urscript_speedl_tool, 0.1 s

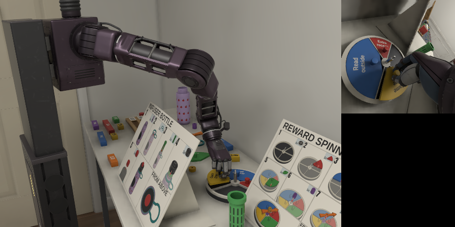R 141 546 1005, -6 100 1, 38 3 -92, 5, tips 13 31 104, 20 49 105, 5 46 103, -9 36 47, -18 35 43. Base. Camera 596, -2 31 95, 100 5 0

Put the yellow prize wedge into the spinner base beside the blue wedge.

speedl(in_tool([0.005, -0.002, 0.007, 0.03, 0.08, 0.00]), a=5)
rq_move(255)
set_thumb([0.000, 0.000, 0.000])
set_index([0.000, 0.000, 0.000])
set_middle([0.000, 0.000, 0.000])
set_ring([0.000, 0.000, 0.000])
set_little([0.000, 0.000, 0.000])
set_base([0.000, 0.000, 0.00])
